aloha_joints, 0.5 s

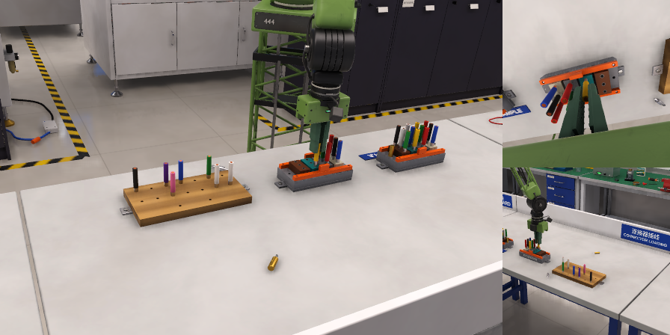R joints -12 56 100 0 24 -26, 866 176 81, 0 0 -100, 63 -78 0, 9. Torso joints 816. Base. Camera 1939 210 583, -87 -15 -46, -20 98 6
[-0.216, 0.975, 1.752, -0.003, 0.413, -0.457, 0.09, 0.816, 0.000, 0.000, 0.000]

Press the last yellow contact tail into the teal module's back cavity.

[-0.215, 0.991, 1.748, -0.002, 0.401, -0.458, 0.00, 0.815, 0.000, 0.000, 0.000]
